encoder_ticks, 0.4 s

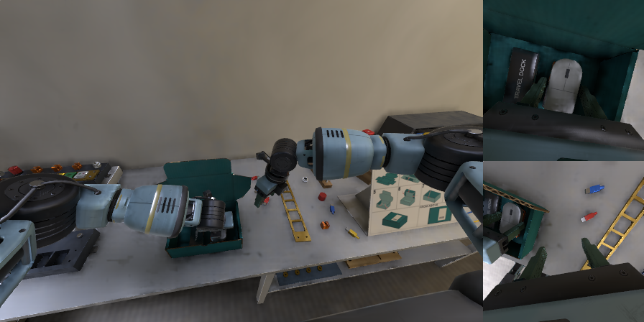R joints 113 37 -107 100 88 -65 29, 509 -150 918, 10 14 -99, 57 -82 -6, 68. L joints 104 13 -116 98 56 -64 98, 485 27 815, 37 -2 -93, -2 -100 1, 65. Torso joints 460. Base. Camera 165 -13 1387, 76 -12 -64, -15 -99 0
3337,2468,826,3191,3051,1311,2382,68,3231,2198,723,3161,2680,1319,3164,65,460,0,0,2048

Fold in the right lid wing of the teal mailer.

3326,2460,851,3124,3124,1318,2100,68,3260,2210,743,3190,2708,1296,3155,71,459,0,0,2048
